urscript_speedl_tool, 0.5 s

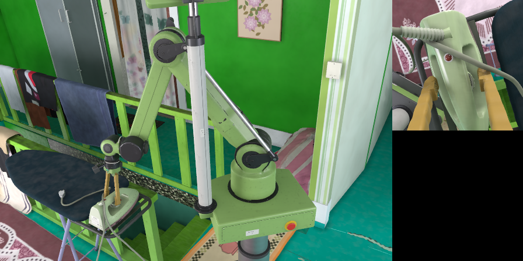R -445 1023 1222, -15 97 -20, -78 1 63, 62. Camera 1908, -3 50 87, 100 7 0

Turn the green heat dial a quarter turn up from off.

speedl(in_tool([-0.027, 0.003, 0.023, -0.08, -0.45, 0.44]), a=5)
rq_move(97)
